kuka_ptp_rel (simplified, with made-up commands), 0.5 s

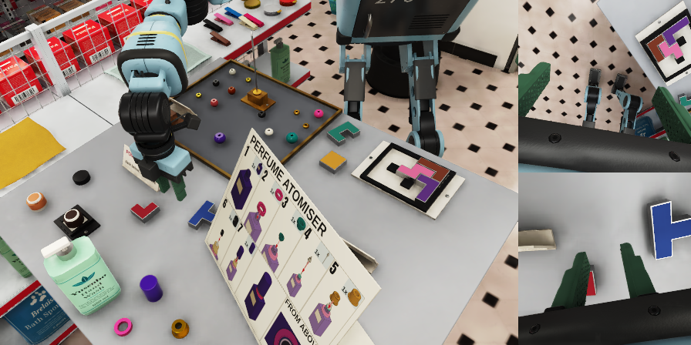R joints 124 58 -105 59 98 -78 30, 580 -547 46, -1 0 -100, 49 87 -1, 34. L joints 140 33 -83 99 -74 103 -111, 501 143 282, 1 0 -100, 1 -100 0, 110. Torso joints 303. Base. Camera 1149 -288 710, -68 -9 -73, -5 100 -7

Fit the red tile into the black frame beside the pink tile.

R: PTP_REL {A1 -4.15, A2 -6.47, A3 2.49, A4 -19.87, A5 2.64, A6 -0.91, A7 -6.19}
